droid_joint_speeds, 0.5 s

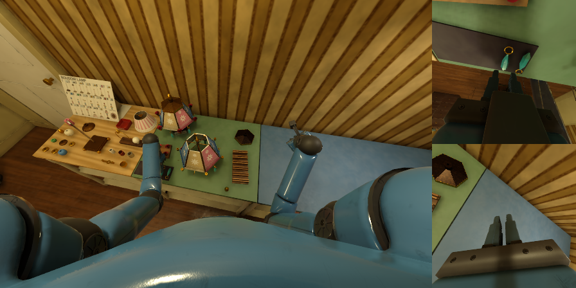R joints 28 0 128 0 -85 123, 489 -432 275, 60 -32 -74, 29 -77 57, 13. L joints 11 17 75 -8 -110 -26, 458 320 63, -33 8 -94, -23 -97 0, 25. Torso joints 732. Base. Camera 99 -4 884, 54 -3 -84, -6 -100 0

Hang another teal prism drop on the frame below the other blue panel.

[0.00, 0.00, 0.00, 0.00, 0.00, 0.00, 0.86, 0.00, 0.00, -0.02, 0.00, 0.01, 0.01, 0.74, 0.000, 0.000, 0.000, 0.000]
